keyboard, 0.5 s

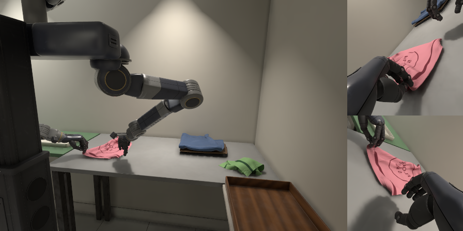R -269 412 995, -16 96 23, -53 -28 80, 39, tips 15 20 124, 21 74 125, 4 74 125, -13 74 122, -27 76 109. L -517 442 1055, 30 92 25, -71 39 -59, 0, tips 13 -54 118, 25 -50 123, 4 -59 126, -13 -51 122, -27 -53 109. Base. Camera 1259, 0 21 98, 100 -2 0

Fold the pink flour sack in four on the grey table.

R> a8 f1 w11 k1 l1 x7 thumb 0 5 -1 index 0 -2 0 middle 0 -2 0 ring 0 -2 0 little 0 -2 0
